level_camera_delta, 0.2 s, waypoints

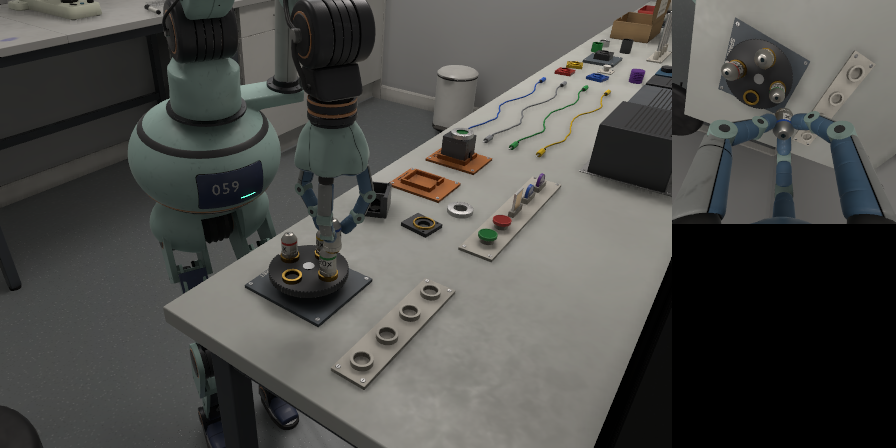R -3 395 633, 0 100 -1, 76 -1 -65, 19, tips 0 -18 145, 15 9 145, -14 8 145. Base. Camera 529, 0 53 85, 100 0 0

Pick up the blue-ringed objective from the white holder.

R479499505500481500486t500516492i480489488m520488487 B500500500
